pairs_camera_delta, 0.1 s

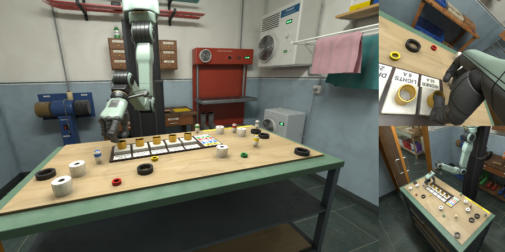R -264 58 679, 1 98 22, -6 22 -97, 22, tips 22 27 129, 22 86 130, 8 52 89, -13 48 79. Base. Camera 300, -2 -96 -27

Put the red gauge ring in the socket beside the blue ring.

position x=+10 y=+4 z=-37 rotation rx=+0.0 ry=-1.0 rz=-0.3 grip=+1 thumb thumb_x=+0 thumb_y=-1 thumb_z=+0 index index_x=+0 index_y=+1 index_z=+0 middle middle_x=+0 middle_y=+0 middle_z=-1 | base forward=+0 left=+0 turn_left=+0.0
